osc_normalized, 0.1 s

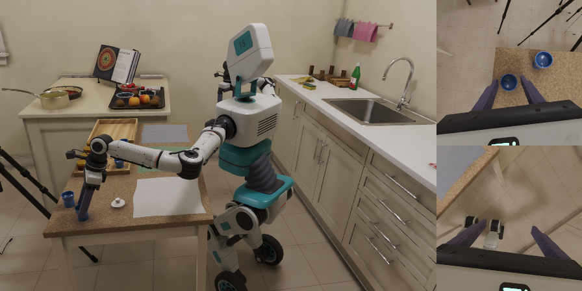R 362 -250 140, 0 0 -100, 0 -100 0, 128. L 212 785 48, 17 33 -93, 89 -46 0, 63. Base. Camera -699 1171 744, 56 -71 -44, -77 -63 4

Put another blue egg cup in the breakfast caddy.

[0.000, 0.000, 0.000, 0.000, 0.000, 0.000, -1.00, 0.000, 0.003, -0.007, 0.002, 0.005, 0.001, 0.06, 0.000, 0.000, 0.000]
